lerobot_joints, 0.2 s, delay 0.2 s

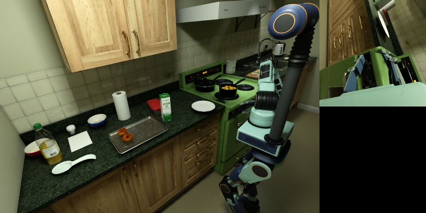R joints 66 61 -30 113 71 99 104, 249 -288 915, 82 48 -31, 38 -4 92, 62. Torso joints 385. Base. Camera -213 993 1626, 69 -55 -46, -66 -74 -10
{"j1.pos": 65.7, "j2.pos": 60.8, "j3.pos": -29.5, "j4.pos": 112.7, "j5.pos": 70.6, "j6.pos": 98.9, "j7.pos": 103.6, "grip.pos": 45, "t1.pos": 384.7, "forward.pos": 0.0, "left.pos": 0.0, "turn_left.pos": 0.0}

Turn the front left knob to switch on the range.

{"j1.pos": 77.8, "j2.pos": 69.1, "j3.pos": -20.3, "j4.pos": 114.7, "j5.pos": 77.2, "j6.pos": 97.8, "j7.pos": 123.7, "grip.pos": 45, "t1.pos": 384.6, "forward.pos": -0.1, "left.pos": -0.2, "turn_left.pos": 0.0}
